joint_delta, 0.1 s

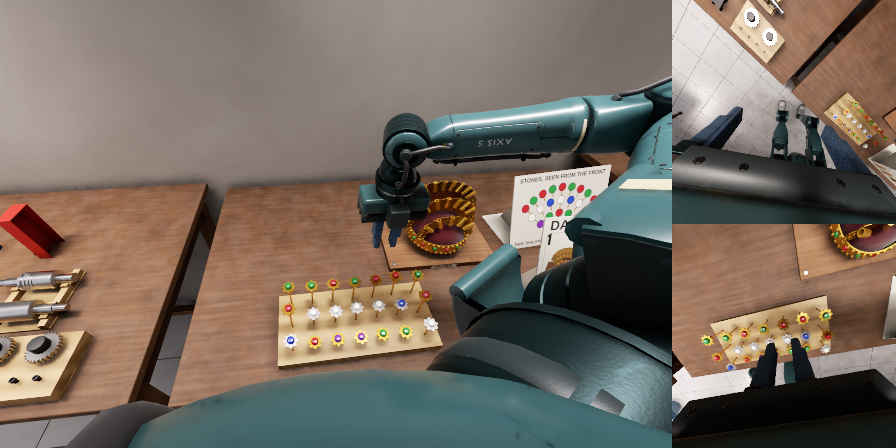R joints 108 82 -120 128 -94 78 -105, 331 -332 226, 0 2 -100, -49 -87 -2, 21. L joints 123 41 -97 92 -65 103 -128, 450 201 485, 0 0 -100, 0 -100 0, 110. Torso joints 459. Base. Head -36 46. Camera 95 -47 638, 57 -41 -72, -58 -81 0

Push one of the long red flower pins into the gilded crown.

R448538473492439448470500 E501500
